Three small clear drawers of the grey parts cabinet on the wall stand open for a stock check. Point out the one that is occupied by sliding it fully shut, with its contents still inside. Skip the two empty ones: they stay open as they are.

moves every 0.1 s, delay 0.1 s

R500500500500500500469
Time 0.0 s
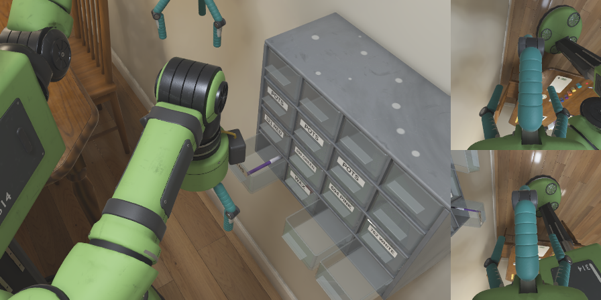C550 R490640340500600500478500403102e462600278 L485622422500600500478500403102e433580466

R501506505501499498500
R502515512502497494460
R503528522504494489462
R504541531506492485460
R503550537508490482460
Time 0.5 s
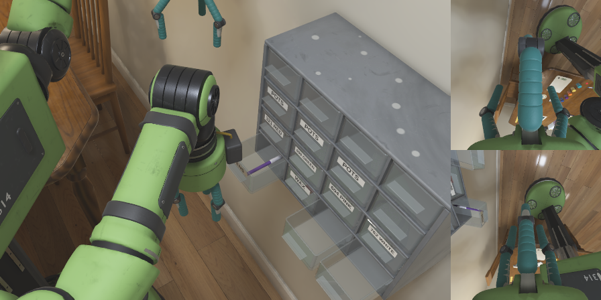C550 R491645344507600502481504402034e463602278 L485622422500600500478500403102e433580466

R502555540509490480477
R502556541509489479500
R502556541509489479500
R503554542509489479500
R505553544509489479500
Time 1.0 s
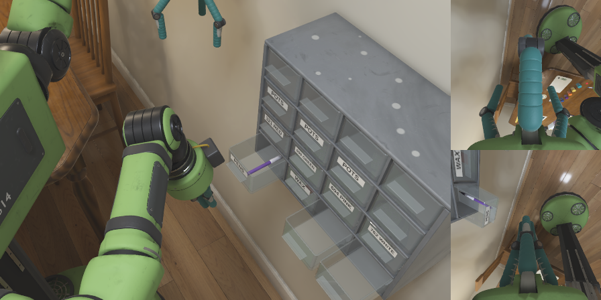C550 R492669361535592517500518402002e466615282 L485622422500600500478500403102e433580466

R508548544509489480500
R511542543508490482500
R512532538507491485500
R512524530506493488500
R509515520504496491500
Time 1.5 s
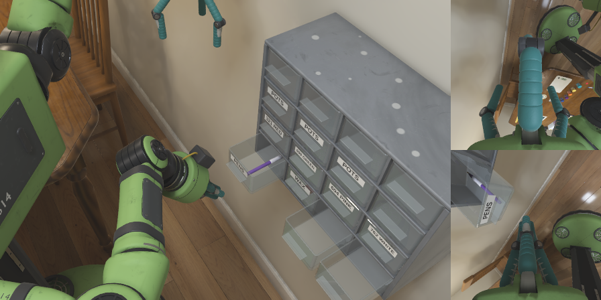C550 R496684376551581531517526405002e468626289 L485622422500600500478500403102e433580466

R506508511
hold
hold
hold
R502500501
R509499507501500499500
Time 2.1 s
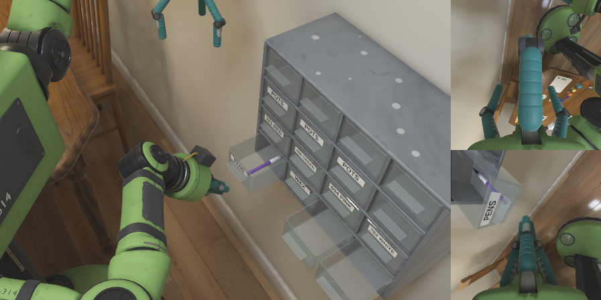C550 R497687380555577534521527406002e468630292 L485622422500600500478500403102e433580466

R519498515502500497500
R529498522504499495500
R535498524504499493500
R538499525505500492500
R538499524505500492500
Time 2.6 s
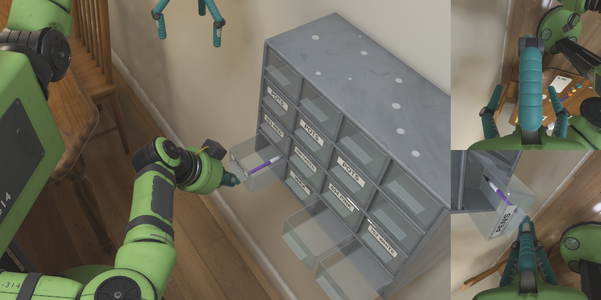C550 R506686387558572537523529407002e468632298 L485622422500600500478500403102e433580466

R534500521504500493500
R529500518504500494500
R522500513
R516500509502500497500
R511499507
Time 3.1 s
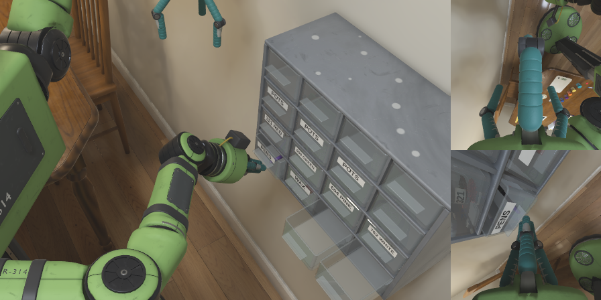C550 R519686394564566540525532409002e468634305 L485622422500600500478500403102e433580466

R508500505
hold
R506500504
hold
hold
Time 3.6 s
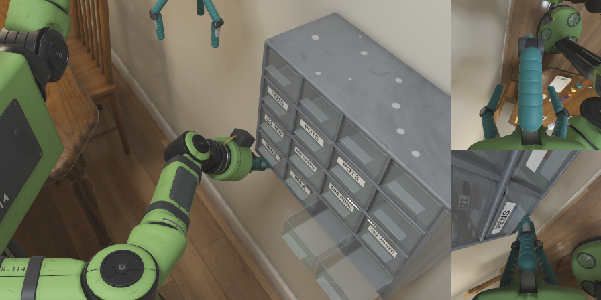C550 R520686395564565540525532409002e468635306 L484622421500600500478500403102e433580466

hold
R494500496501499499500
R482500488501499498500
R465500478
R452501469500500499540
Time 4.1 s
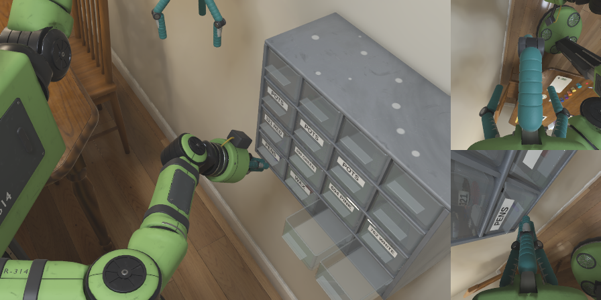C550 R516687393565564542526532409002e468635301 L485623422500600500478500403102e433580466

R448500467500500500540
R451500469500500500540
R461501476500500500540
R472501482500500500540
R483501489500501500540
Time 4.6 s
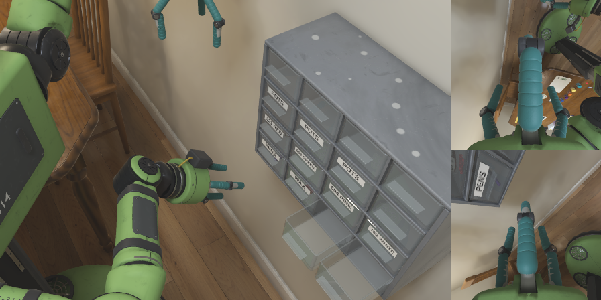C550 R499686382565563542527533409058e467637290 L485622422500600500478500403102e433580466

R491501494500501501536
hold
hold
hold
hold
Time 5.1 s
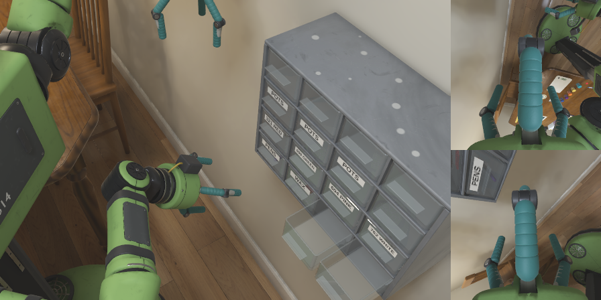C550 R496687380565564542526533409102e466637288 L485622422500600500478500403102e433580466

hold
hold
hold
hold
hold
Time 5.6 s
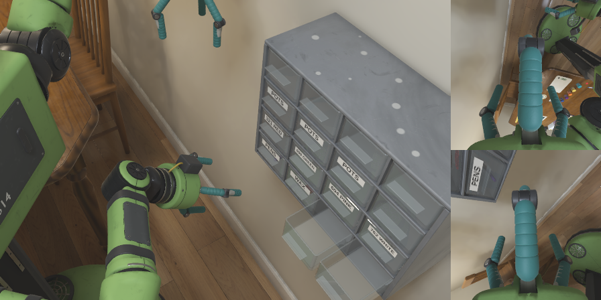C550 R496687380565564542526533409102e466637288 L485622422500600500478500403102e433580466

hold
hold
hold
hold
hold
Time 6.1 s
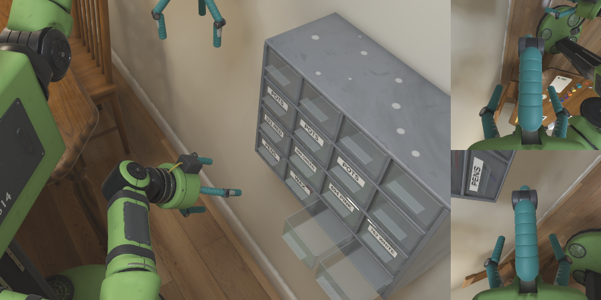C550 R496687380565564542526533409102e466637288 L485622422500600500478500403102e433580466

done
